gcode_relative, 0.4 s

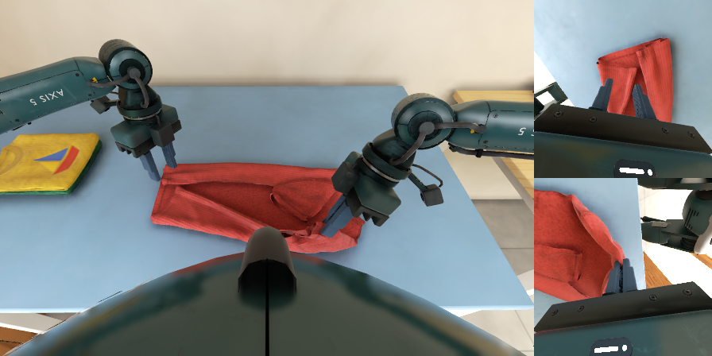R 301 -105 901, -27 42 -87, -95 3 31, 3. L 444 218 884, -16 1 -99, 87 -48 -14, 36. Base. Head 0 52. Camera 104 0 1286, 62 0 -79, 0 -100 0

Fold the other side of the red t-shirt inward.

T1 G91 G1 X0.0 Y0.0 Z0.0 A0.0 B0.0 C0.0 S0.0
T2 G91 G1 X5.1 Y-14.3 Z-50.2 A0.3 B-6.9 C4.4 S30.1
